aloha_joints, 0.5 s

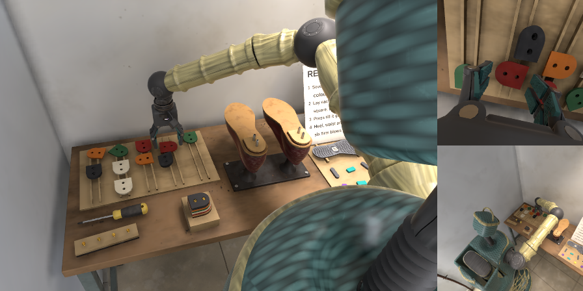R joints 105 15 53 78 -67 -62 63, 859 -8 51, 0 -1 -100, 18 98 -1, 76. Torso joints 639. Base. Camera 2 204 822, 66 -32 -67, -41 -91 3
[1.825, 0.260, 0.925, 1.358, -1.172, -1.091, 1.096, 0.68, 0.639, 0.000, 0.000, 0.000]

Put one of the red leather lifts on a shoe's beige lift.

[1.815, 0.262, 0.931, 1.360, -1.185, -1.089, 1.111, 0.68, 0.639, 0.000, 0.000, 0.000]
